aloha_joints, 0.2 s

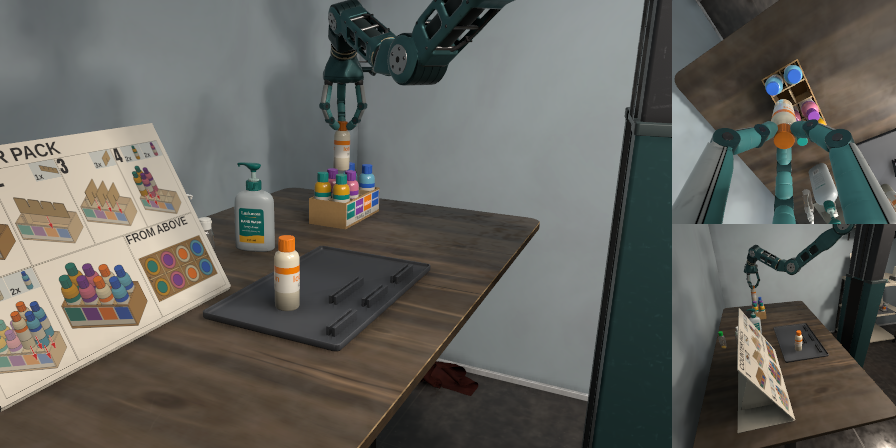R joints 39 46 69 -17 -78 -156, 513 -394 217, 0 -1 -100, -42 91 -1, 19, tips 0 -18 153, 15 9 153, -16 9 152. Torso joints 699. Base. Camera 3 1009 398, 34 -90 -27, -94 -35 1
[0.682, 0.794, 1.212, -0.296, -1.365, -2.725, 0.13, 0.000, -0.018, 0.153, 0.015, 0.009, 0.153, -0.016, 0.009, 0.152, 0.699, 0.000, 0.000, 0.000]

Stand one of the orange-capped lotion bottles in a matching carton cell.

[0.678, 0.767, 1.157, -0.312, -1.288, -2.697, 0.03, 0.000, -0.006, 0.147, 0.001, -0.001, 0.146, -0.003, 0.002, 0.146, 0.699, 0.000, 0.000, 0.000]
